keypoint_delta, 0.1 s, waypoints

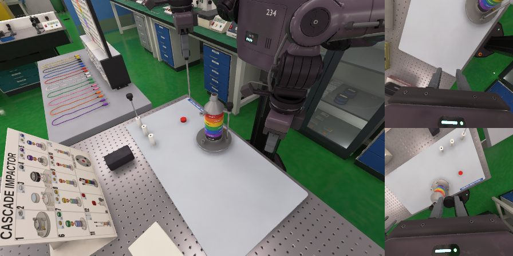R -43 250 627, -1 100 0, -20 0 98, 27. L 186 389 328, 0 100 0, 52 0 85, 35. Base. Camera 652, -5 70 71, 100 7 0

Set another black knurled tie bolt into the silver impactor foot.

R543485500500500528504500474 L500501499501499500500500501 B500500500
